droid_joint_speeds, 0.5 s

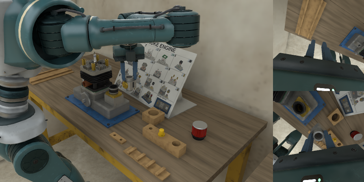R joints 94 46 -100 125 88 -83 19, 354 -150 215, 0 -1 -100, 87 -49 0, 33. L joints 104 99 -98 115 -89 95 -150, 315 471 261, 0 -1 -100, 23 -97 1, 22. Torso joints 435. Base. Camera -237 -821 619, 61 65 -46, 73 -69 0

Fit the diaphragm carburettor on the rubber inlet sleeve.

[-0.05, -0.64, 0.06, -0.29, 0.03, 0.00, 0.35, 1.00, 0.00, 0.00, 0.00, 0.00, 0.00, 0.01, 0.00, 0.80, -0.001, 0.000, 0.000, 0.000]
